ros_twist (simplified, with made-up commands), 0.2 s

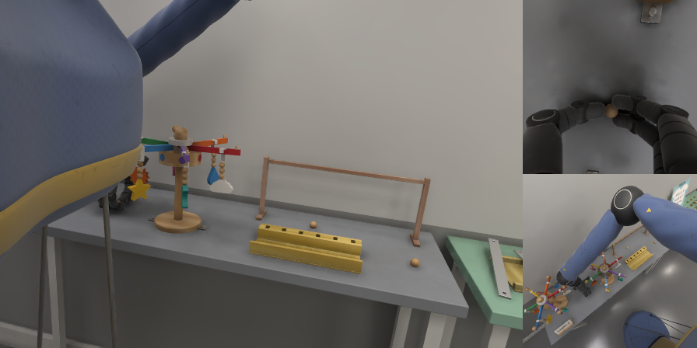R 701 206 2, 0 0 -100, -100 -1 0, 9, tips 0 -18 158, 15 12 159, -15 15 160. Base. Camera -210 -390 404, 94 20 -26, 23 -97 9

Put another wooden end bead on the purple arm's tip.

twist: {linear: {x: 0.000, y: 0.000, z: 0.000}, angular: {x: 0.00, y: 0.00, z: 0.00}}
gripper: {position: 0.006}
thumb: {thumb_x: 0.000, thumb_y: -0.007, thumb_z: 0.006}
index: {index_x: 0.000, index_y: -0.010, index_z: 0.001}
middle: {middle_x: 0.000, middle_y: 0.000, middle_z: 0.000}
cmd_vel: {linear: {x: 0.000, y: 0.000}, angular: {z: 0.00}}
